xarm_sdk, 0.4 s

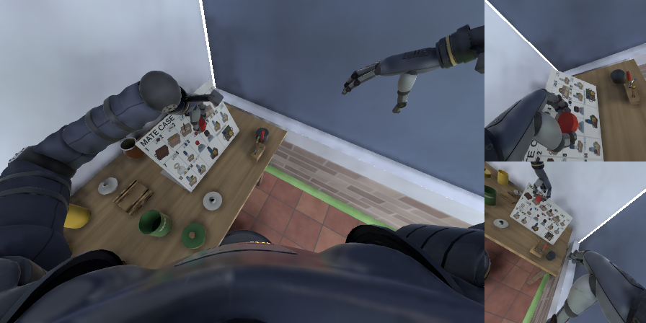R 455 -389 402, 0 0 -100, 65 76 0, 96, tips 15 -20 119, 22 113 120, 4 114 121, -12 115 117, -28 109 99. L 504 102 306, 0 0 -100, -99 11 0, 35, tips 15 -19 124, 24 -69 126, 6 -70 125, -10 -43 56, -22 -42 51. Base. Head -5 60. Camera 117 -6 705, 50 -4 -87, -9 -100 0
right.set_servo_cartesian([455.1, -389.2, 402.4, 179.9, 0.1, 139.8])
right.set_gripper_position(850)
right.move_thumb(15.1, -19.9, 118.9)
right.move_index(21.7, 113.2, 119.7)
right.move_middle(4.3, 114.2, 120.8)
right.move_ring(-12.4, 114.8, 117.1)
right.move_little(-27.7, 108.7, 99.2)
left.set_servo_cartesian([503.6, 101.7, 305.6, 179.9, 0.2, -96.2])
left.set_gripper_position(313)
left.move_thumb(14.9, -18.9, 124.3)
left.move_index(23.9, -68.7, 125.5)
left.move_middle(6.4, -69.7, 125.0)
left.move_ring(-10.2, -42.8, 55.8)
left.move_little(-21.9, -42.0, 51.0)
base.move(0.0, 0.0, 0.0)
head.move(-4.9, 60.0)

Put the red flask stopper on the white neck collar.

right.set_servo_cartesian([455.1, -388.5, 402.3, 179.9, 0.1, 139.8])
right.move_thumb(14.6, -20.2, 118.4)
right.move_index(22.0, 113.2, 119.7)
right.move_middle(4.7, 114.4, 120.7)
right.move_ring(-12.5, 114.3, 117.2)
right.move_little(-28.6, 111.6, 96.6)
left.set_servo_cartesian([503.6, 103.0, 305.7, 179.9, 0.2, -96.1])
left.set_gripper_position(178)
left.move_thumb(15.8, -33.3, 121.4)
left.move_index(22.9, -62.6, 124.2)
left.move_middle(6.2, -61.8, 122.2)
left.move_ring(-10.3, -43.1, 55.4)
left.move_little(-21.3, -41.1, 51.7)
base.move(-3.2, -0.3, 9.6)
